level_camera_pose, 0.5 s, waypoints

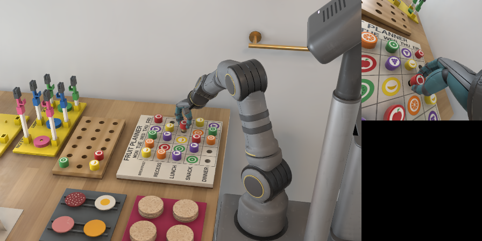R 7 927 1360, 0 100 0, -58 1 81, 23, tips 13 21 104, 20 57 105, 5 57 105. Base. Camera 984, 0 56 83, 100 1 0
R502732590500600500442501581023t500500500i500500500m500500500 B500500500

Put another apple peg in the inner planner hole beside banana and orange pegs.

R501734590500600500442501581008t501513497i499492498m500495498
